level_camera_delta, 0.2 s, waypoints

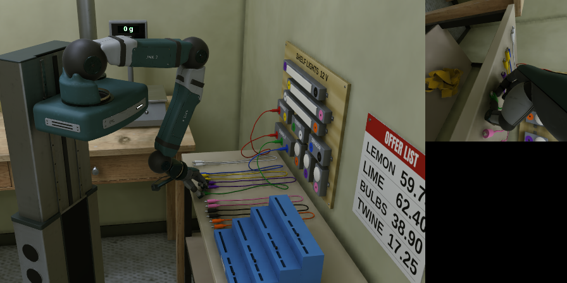R -3 852 1459, 65 74 -15, 23 0 97, 4, tips 17 31 106, 19 57 108, 6 43 74. Base. Camera 854, 1 41 91, 100 -2 0

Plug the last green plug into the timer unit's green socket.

R500500500500500500496t501510497i501492496m500500497 B500500500
